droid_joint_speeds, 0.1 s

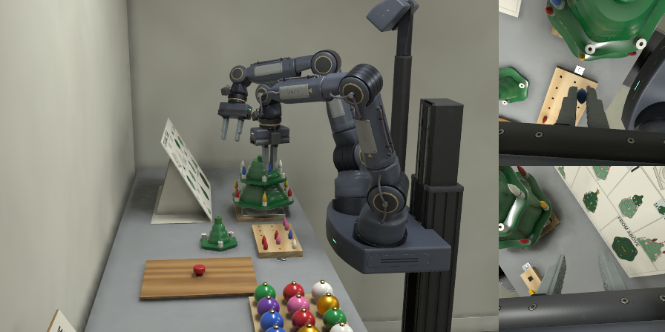R joints -34 20 -60 82 23 78 -88, 485 -290 1064, 20 35 -91, 87 -50 0, 42. L joints -22 21 19 94 -22 81 -26, 385 44 1042, 0 0 -100, -95 -31 -1, 12. Torso joints 452. Base. Camera 605 1850 1524, -8 -96 -26, -100 9 0

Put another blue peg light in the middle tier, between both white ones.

[-0.01, 0.00, 0.00, 0.00, 0.00, 0.00, 0.00, 0.62, -0.40, 0.44, 0.15, -0.64, -0.07, 0.36, 0.06, 0.93, 0.000, 0.000, 0.000, 0.00]
